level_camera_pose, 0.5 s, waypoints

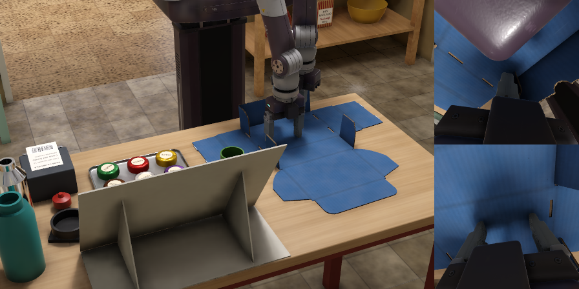R 166 948 1524, 0 100 0, -91 0 -41, 80. L 223 922 1634, 0 100 -1, -86 1 51, 0. Base. Camera 963, -1 54 84, 100 2 0
R542737631500600500409500459080 L556730658500600499414501551000 B500500500

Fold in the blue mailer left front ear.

R541739631499600500409499458080 L550717669500600499414500551000
